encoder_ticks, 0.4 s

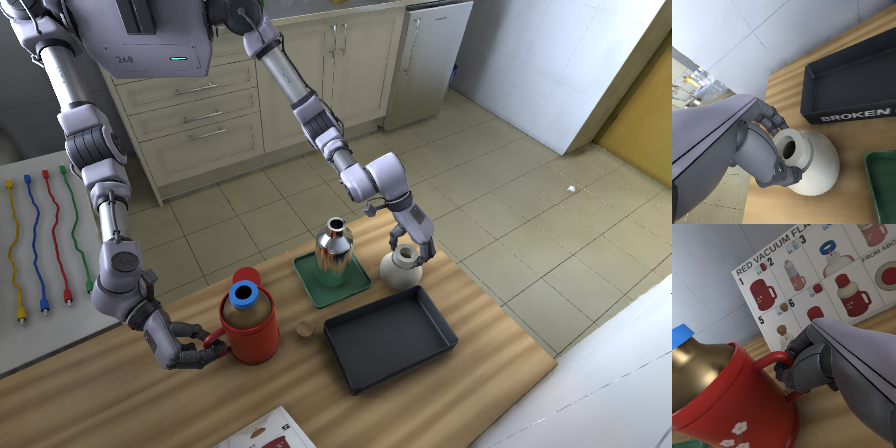R joints 49 -18 35 51 -36 4, 712 116 88, 3 91 -42, 100 -4 -1, 0, tips 15 45 122, 21 52 125, 5 47 124, -12 43 56, -28 40 51. L joints 20 33 83 8 -76 41, 545 564 83, -1 0 -100, -71 -71 1, 53, tips 14 -12 125, 24 -80 125, 5 -80 125, -12 -43 56, -28 -40 51. Torso joints 381. Base. Camera 1031 241 776, -65 18 -74, 19 98 7
2602,1845,2443,2629,1639,2096,0,15,45,122,21,52,125,5,47,124,-12,43,56,-28,40,51,2276,2421,2998,2137,1178,2514,53,14,-12,125,24,-80,125,5,-80,125,-12,-43,56,-28,-40,51,381,0,0,2048

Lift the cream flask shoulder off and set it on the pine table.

2601,1845,2443,2629,1639,2097,0,19,66,112,20,38,119,5,37,118,-12,42,56,-27,40,51,2276,2421,2998,2137,1177,2514,71,15,-2,124,25,-91,125,5,-90,125,-12,-42,61,-28,-39,55,381,0,0,2048
